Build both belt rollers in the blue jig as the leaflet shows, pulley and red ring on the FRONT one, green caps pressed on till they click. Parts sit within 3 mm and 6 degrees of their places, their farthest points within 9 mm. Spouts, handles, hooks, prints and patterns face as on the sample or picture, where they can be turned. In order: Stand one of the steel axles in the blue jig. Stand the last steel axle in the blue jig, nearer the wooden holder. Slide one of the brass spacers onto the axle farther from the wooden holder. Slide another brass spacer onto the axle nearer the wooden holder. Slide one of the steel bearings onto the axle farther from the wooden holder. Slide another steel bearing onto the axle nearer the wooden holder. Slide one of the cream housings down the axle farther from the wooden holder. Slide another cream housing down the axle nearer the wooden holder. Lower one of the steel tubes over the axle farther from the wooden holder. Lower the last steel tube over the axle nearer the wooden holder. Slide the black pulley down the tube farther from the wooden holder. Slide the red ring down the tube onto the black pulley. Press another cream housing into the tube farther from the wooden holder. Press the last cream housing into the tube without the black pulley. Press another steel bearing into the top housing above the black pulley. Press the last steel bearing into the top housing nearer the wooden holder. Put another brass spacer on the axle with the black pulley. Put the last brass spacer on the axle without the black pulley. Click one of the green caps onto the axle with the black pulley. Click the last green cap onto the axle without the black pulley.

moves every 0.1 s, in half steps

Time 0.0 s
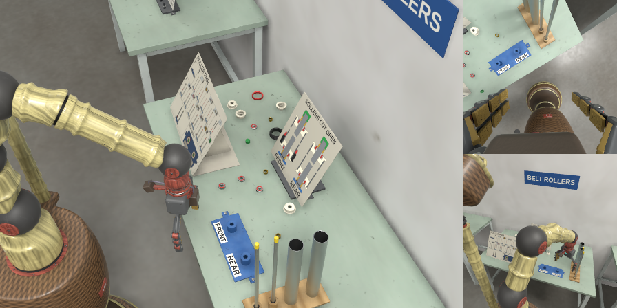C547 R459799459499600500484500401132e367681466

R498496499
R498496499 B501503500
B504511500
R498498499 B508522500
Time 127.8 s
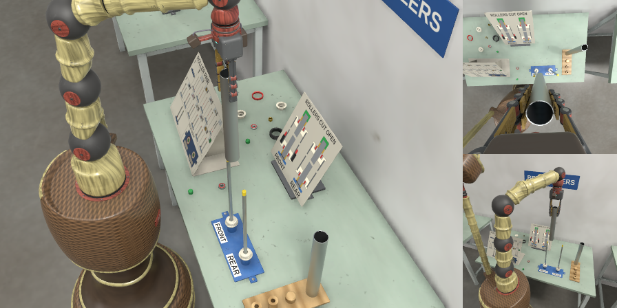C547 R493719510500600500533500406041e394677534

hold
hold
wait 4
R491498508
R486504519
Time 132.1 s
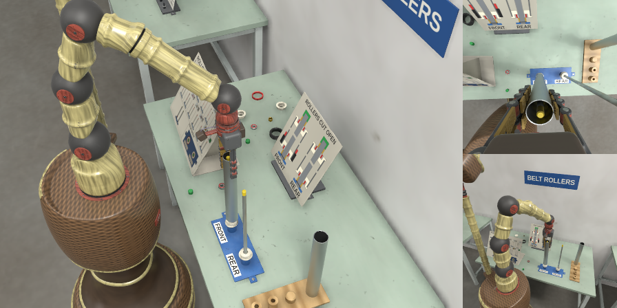C547 R490804518500600500533499406041e402679534

R493512496e514504496
R497514497e516504496
R496518499e518506495
R496522499e520506496
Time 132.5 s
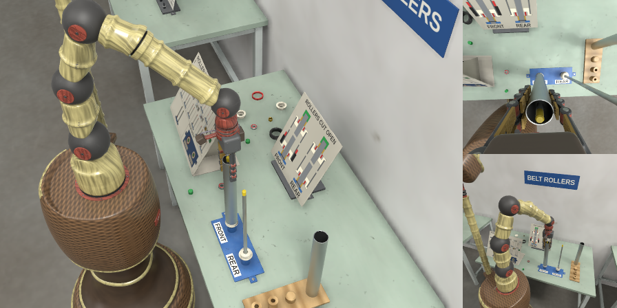C547 R490807518500600500533500406041e404680533

R494526500e520506496
R494520498e518504497
R494518500e514504496
Re513506498
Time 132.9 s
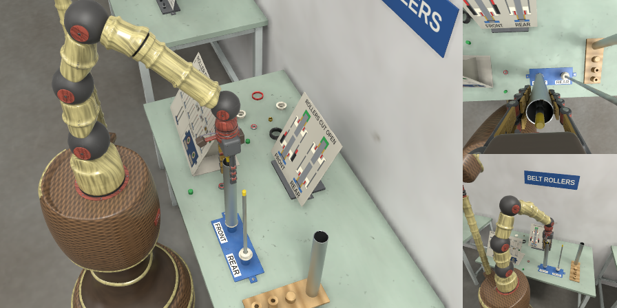C547 R490809518501600500533499406041e405680533

hold
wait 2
R494508498
R494502498
R494498498
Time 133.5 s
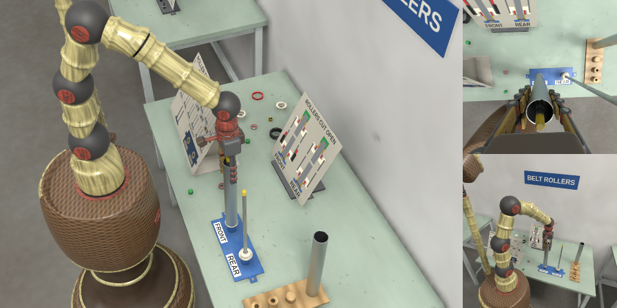C547 R490810518501600500533499406041e405680533

R494498498500500500511
hold
R496498499
hold
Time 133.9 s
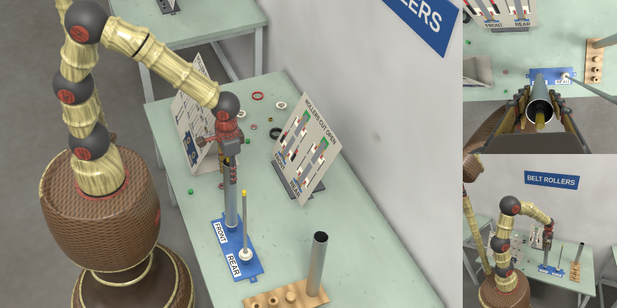C547 R490810518501600500533499406046e405680533

R498496499
hold
hold
hold
R498484499
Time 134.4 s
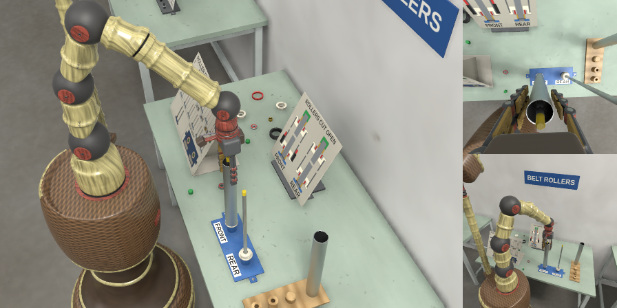C547 R490810518500600499533499406052e405680533

R498466499
R497438497
R497414497
R499396498
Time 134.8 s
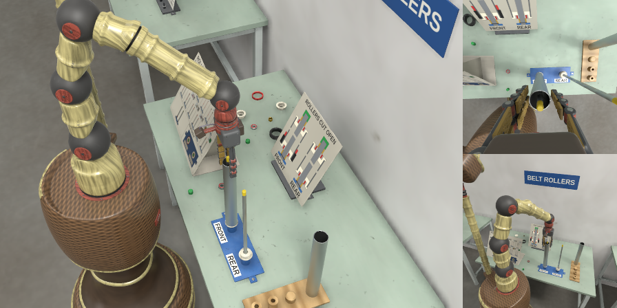C547 R490798518501600499533499406052e398678534

R502390494500500500512
R517400480
R537414461
R556434440
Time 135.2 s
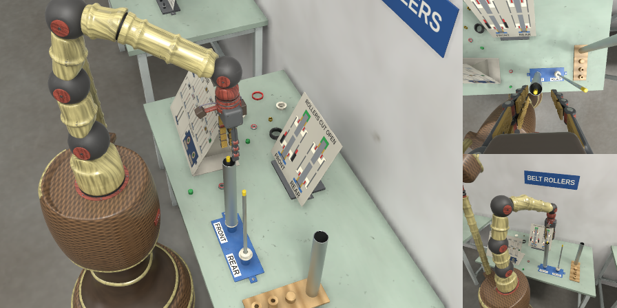C547 R493777514501600499533499406053e395677534

R569452425
R574468416
R575480414
R573490414
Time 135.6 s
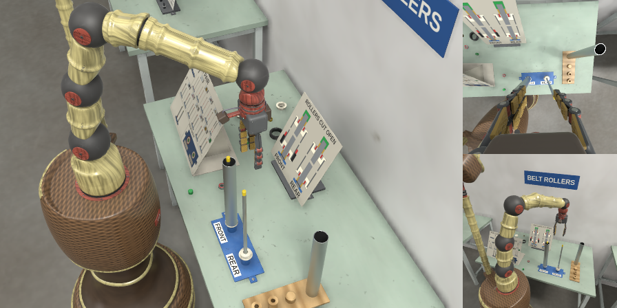C547 R509770498500600500533500406064e410680528

R573500414
R575512414
R574520416
R575528419
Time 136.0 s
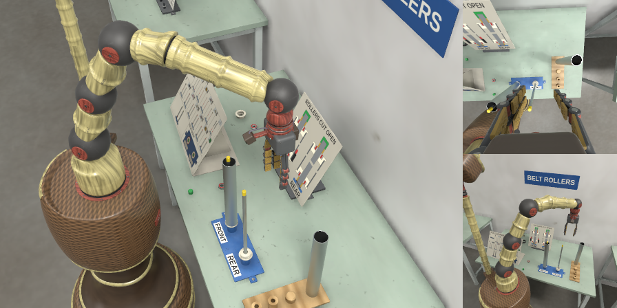C547 R525772480500600500533500406064e428688518

R575534420
R572542422
R571548426
R569558433
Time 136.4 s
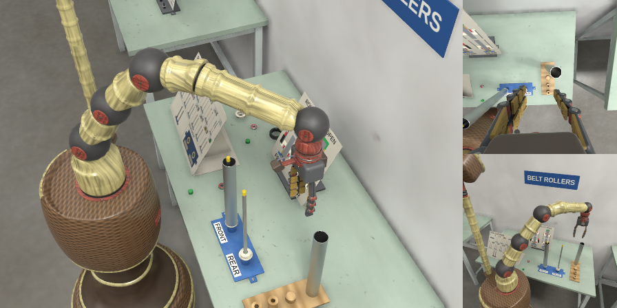C547 R541780464500600500533500406064e446702507

R565566445
R549566465
R531556482
R514534496
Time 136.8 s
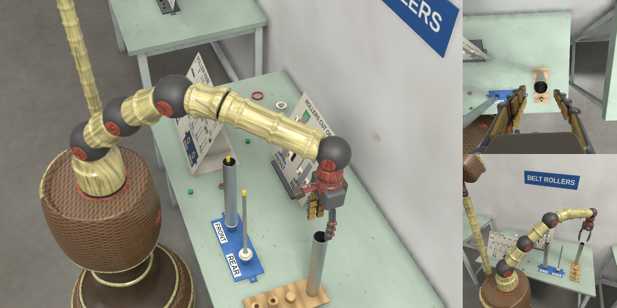C547 R553794455500600500533500406064e457714501

R504514501
R499502502
hold
R498500501500500500500
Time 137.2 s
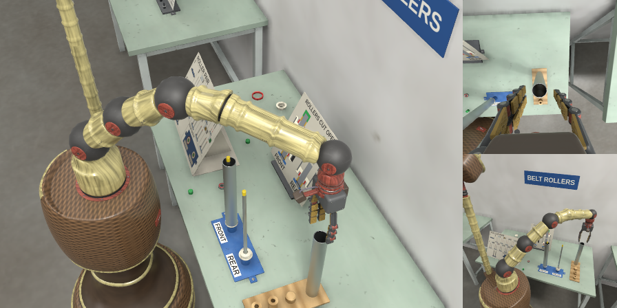C547 R553796455500600500533500406064e458715501

hold
hold
hold
R497494503
R498494506
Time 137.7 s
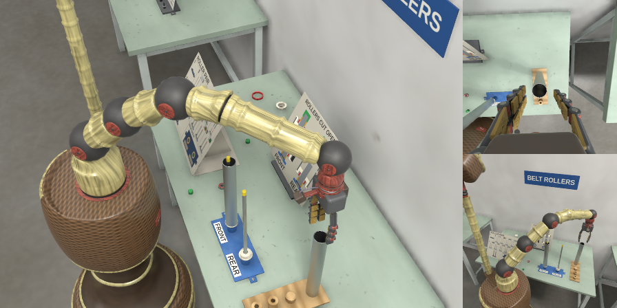C547 R553796455500600500533500406064e458715500

R498496506
hold
hold
hold
R496508501
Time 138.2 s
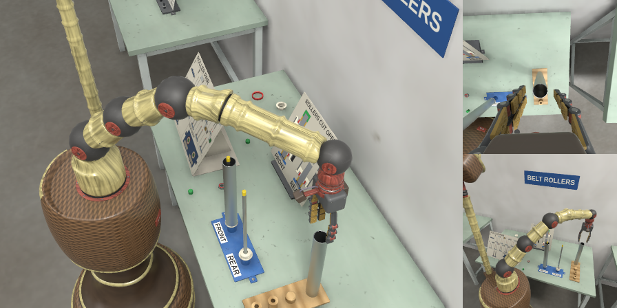C547 R553796456500600500533500406064e458715501

R494524500
R494548500
R496568501
R498582501
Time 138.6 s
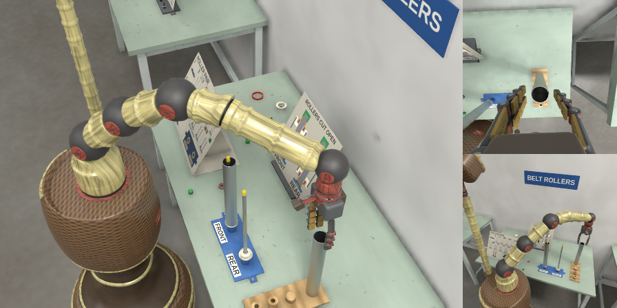C547 R553806455500600500533500406064e459717500

R497578503500500500485
R497556503
R497532503
R498510501
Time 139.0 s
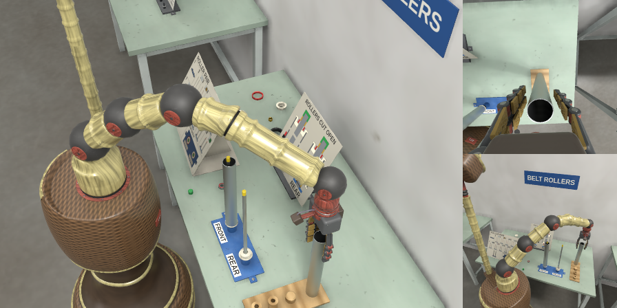C547 R553819455500600500533500406063e461720499

hold
R498496501
R498496501500500500478
hold
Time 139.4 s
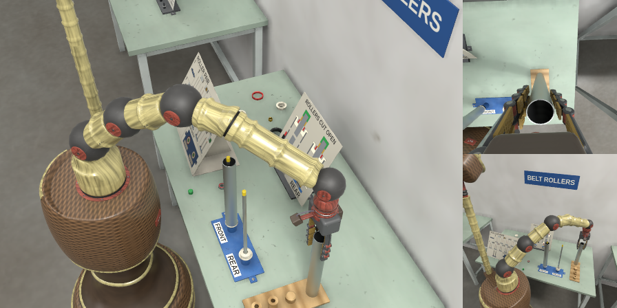C547 R553820455500600500533500406046e461720499

hold
hold
hold
hold
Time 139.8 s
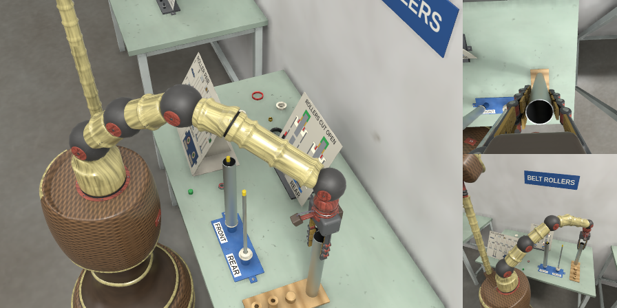C547 R553820455500600500533500406041e461720499

hold
hold
R499484504
R499466504
R499430502
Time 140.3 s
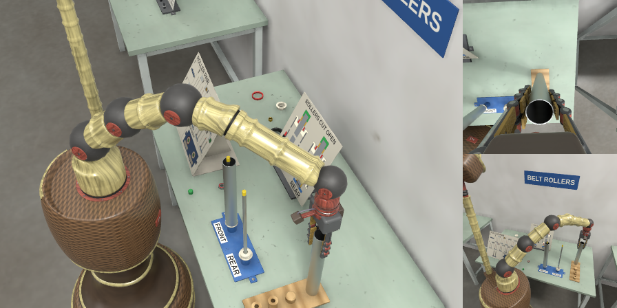C547 R553816455500600500533500406041e461720499

R496402501
R487384500
R477382501
R467384498
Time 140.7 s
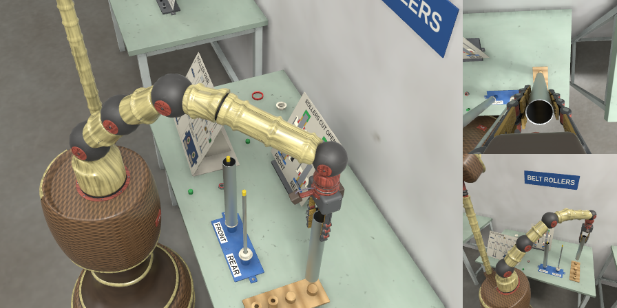C547 R550793455500600500533500406041e456713501

R458388495
R454390494
R452390492
R450390493
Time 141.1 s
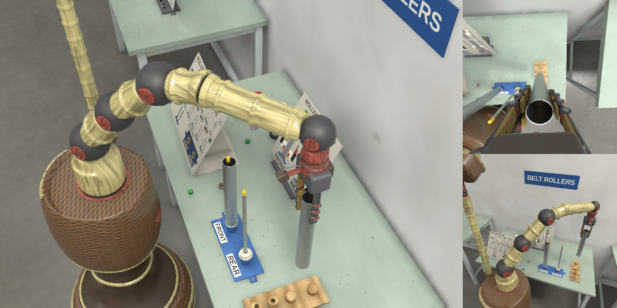C547 R540771453500600500533500406041e447705502

R449392497
R449392503
R447392509
R445396516
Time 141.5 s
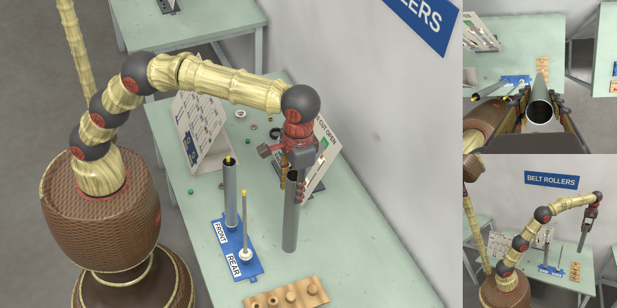C547 R529749454500600500533500406041e439698504

R442396524
R439400534
R439404542
R440410553
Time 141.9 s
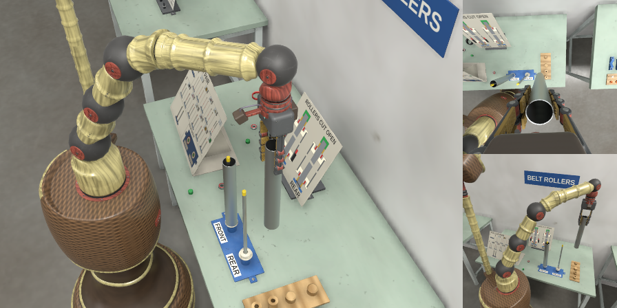C547 R518732459500600500533500406041e430691509

R440418559
R442436566
R448454568
R462478555
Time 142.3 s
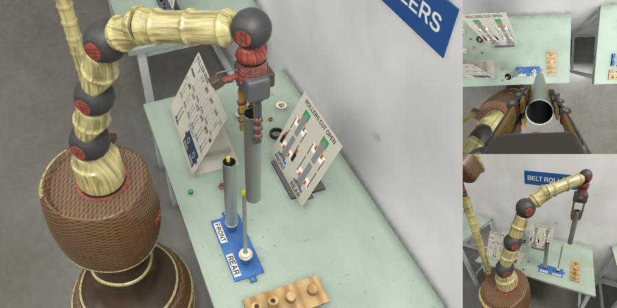C547 R505718474500600500533499406041e418683518

R478494537
R493502517
hold
R498496499
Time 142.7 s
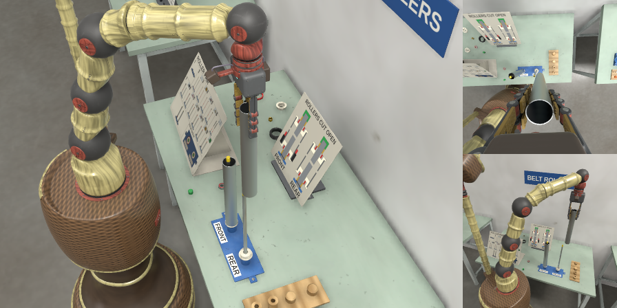C547 R504719477500600500533500406041e414682521

hold
hold
hold
hold
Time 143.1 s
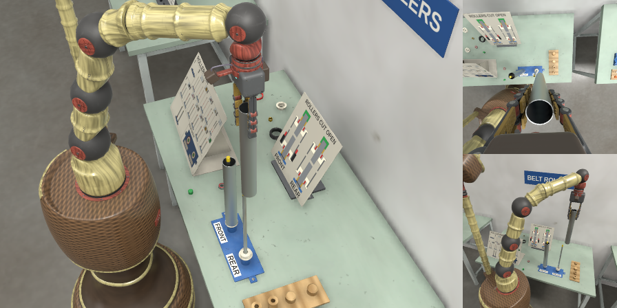C547 R504719477500600500533500406041e414682521

R498496501
hold
hold
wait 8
R493500510
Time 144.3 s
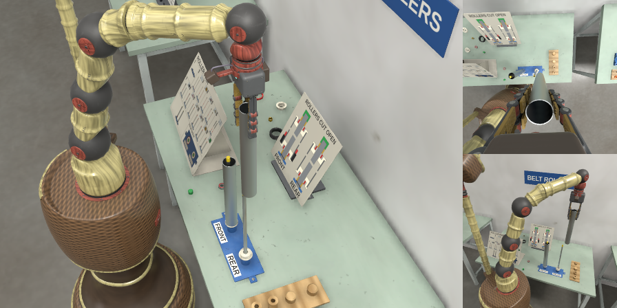C547 R504719477500600500533500406041e414682521

R487506521
R479516533
R477526539
R483550528
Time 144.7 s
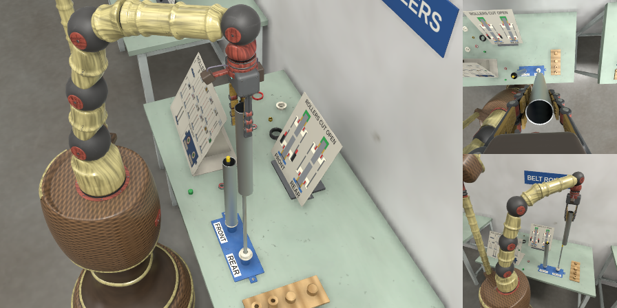C547 R501723482500600500533500406041e407679525

R494572513
R499592502
R501598498
R500598500
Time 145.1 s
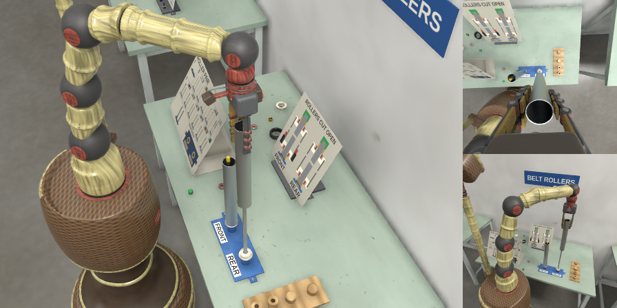C547 R501743485500600500533500406041e404679527

R498596501
R498596501
R499598502
R501598502
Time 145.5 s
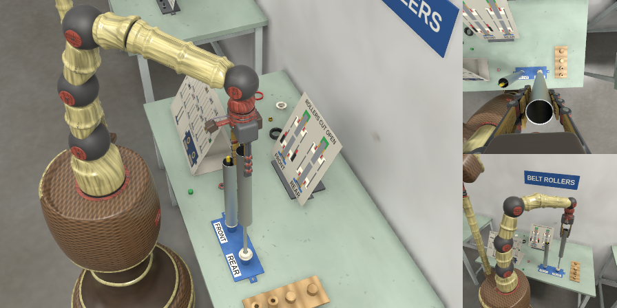C547 R501766485500600500533499406041e405680527

R500598500
R500598500
R499598502
R499590502
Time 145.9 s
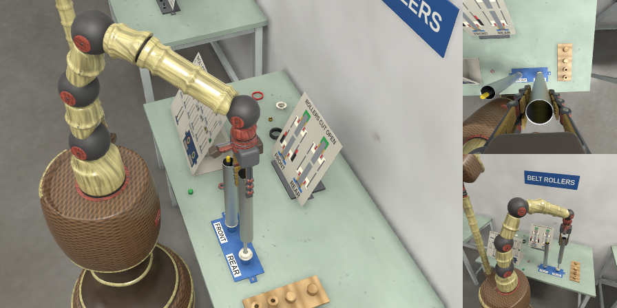C547 R501789485500600500533500406041e411682524

R500576500
R498552499
R498528501
R498510501
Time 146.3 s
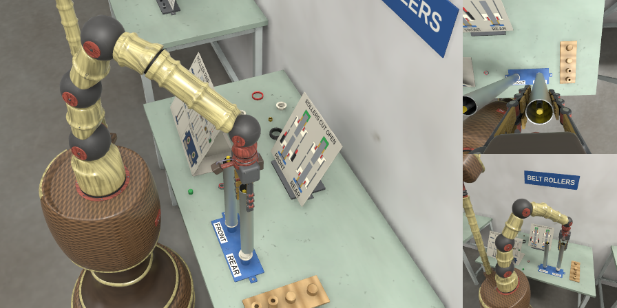C547 R502802485500600500533500406041e415685522

hold
hold
hold
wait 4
R498492499
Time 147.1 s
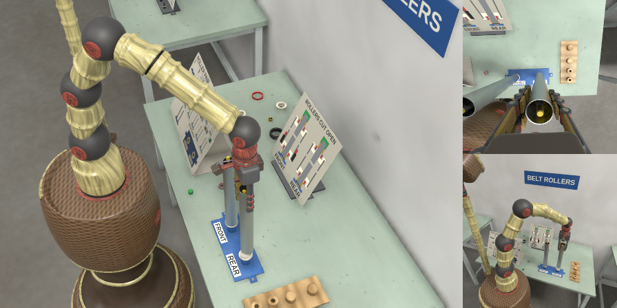C547 R502803485500600500533500406041e416685522

hold
R498494499
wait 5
R492502500
R488510498
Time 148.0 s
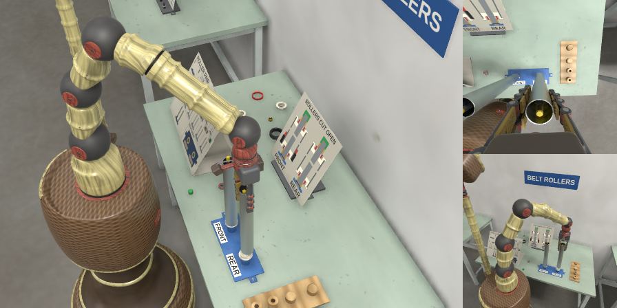C547 R502803485500600500533500406041e416685522

R488512498
R494510500
R496514501
R498520501
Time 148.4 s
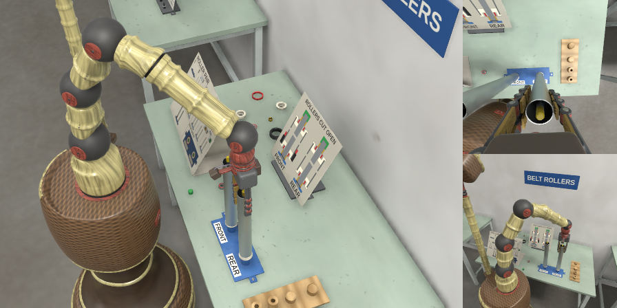C547 R500807485500600500533500406041e416685522

R496520501
R493526502
R495524503
R496520501
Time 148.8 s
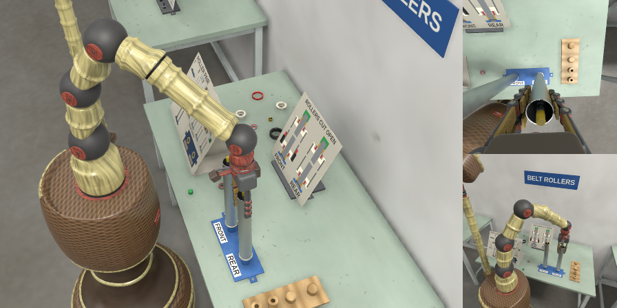C547 R500809485501600500533499406041e418686521

hold
hold
hold
R496508501
R496504501
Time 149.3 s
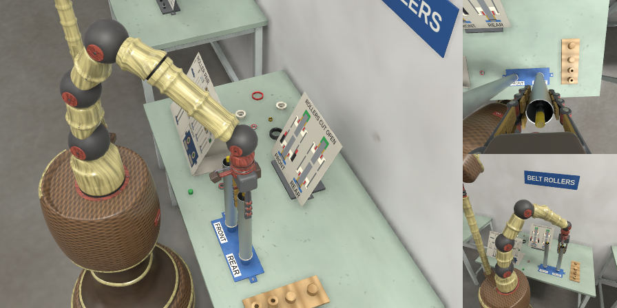C547 R500810485501600500533500406041e418686521

R496498501
R496498501500500500512
hold
hold
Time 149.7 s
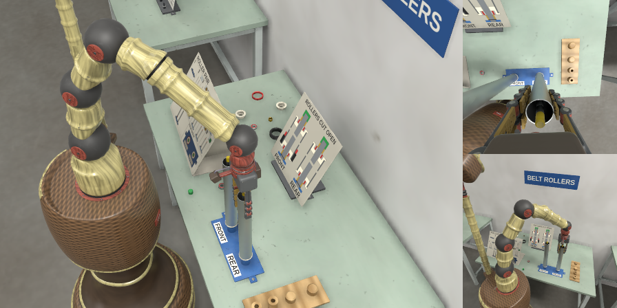C547 R500810485501600500533500406043e418686521

hold
R498496501
hold
hold
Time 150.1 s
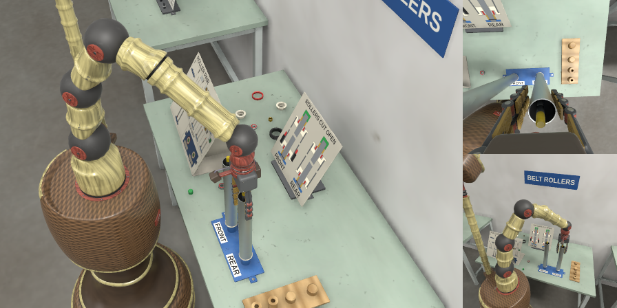C547 R500810485500600500533500406053e418686521

hold
hold
R498484499
R498468499
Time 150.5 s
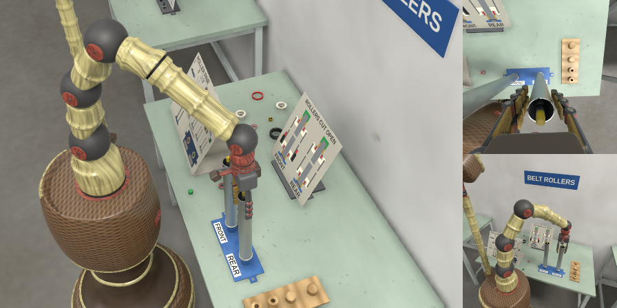C547 R500808485500600500533500406053e417686521

R498440499
R498416501
R498400501
R499398504500500500523
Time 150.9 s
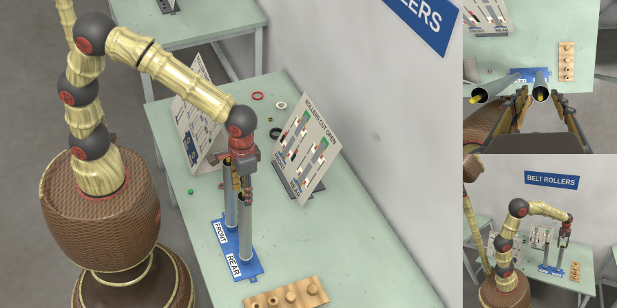C547 R500793485501600500533499406053e411683524

R506408523
R513420546
R519444573
R526464594
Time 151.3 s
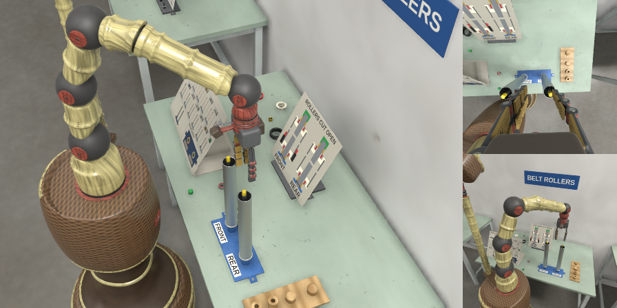C547 R504776497501600499533499406061e407680528

R528486605503502499500
R530504607503504497500
R526520604504504495500
R527528602504504493500
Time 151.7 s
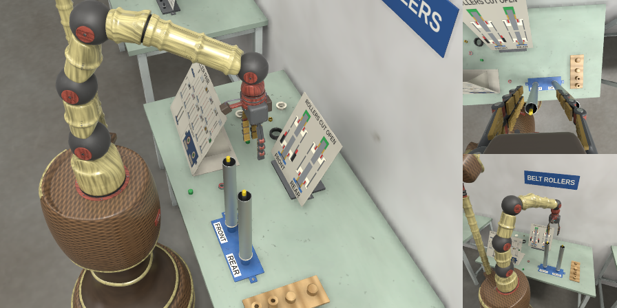C547 R510778519503600500530499405076e408681533

R526536600505506489500
R524542597506508487500
R523546595506508487500
R525548596506508487500
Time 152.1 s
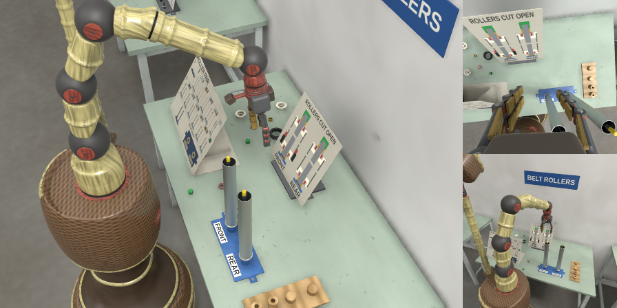C547 R516787540511599502525499403076e410681537

R523550595506508487500
R522554592504508487500
R520556590504508487500
R520556590504508487500
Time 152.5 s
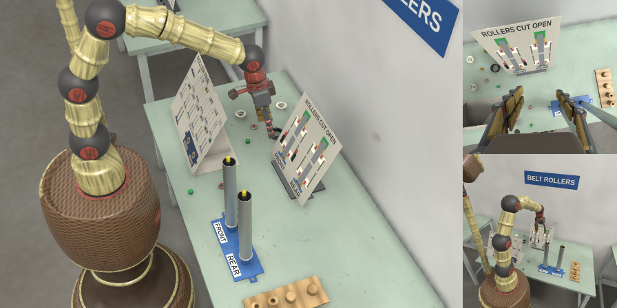C547 R522799560520598503519499402076e414684542

R519558589504508487500
R519560589504508487500
R516562591504508487500
R515562588504508487500
